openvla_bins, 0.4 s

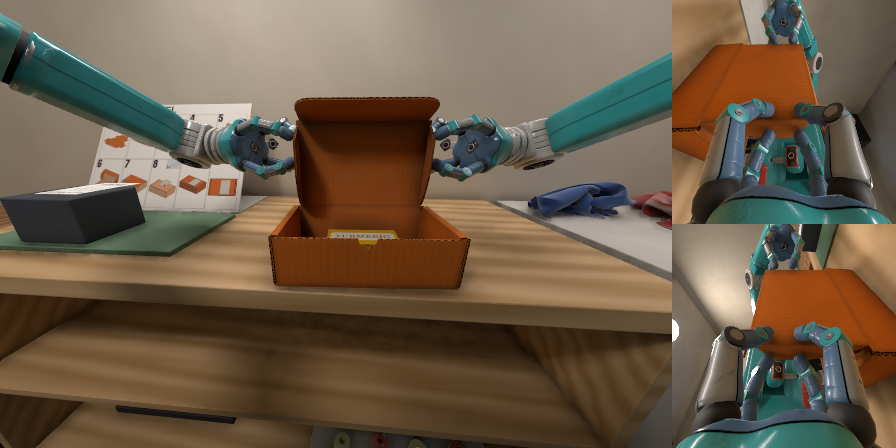R 140 -111 331, -95 12 -28, 22 91 -36, 37, tips 0 -24 123, 24 0 123, 0 26 124, -26 0 124. L -64 -114 339, 92 15 -36, 27 -91 32, 35, tips 0 24 123, 23 0 123, 0 -24 124, -25 0 124. Base. Camera 161, 0 -94 -33

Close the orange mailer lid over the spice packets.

127 133 123 150 129 128 71 128 128 128 128 128 128 128 127 128 129 128 128 128 133 123 148 129 128 72 128 128 128 128 128 128 128 128 128 129 128 128 128 128 128
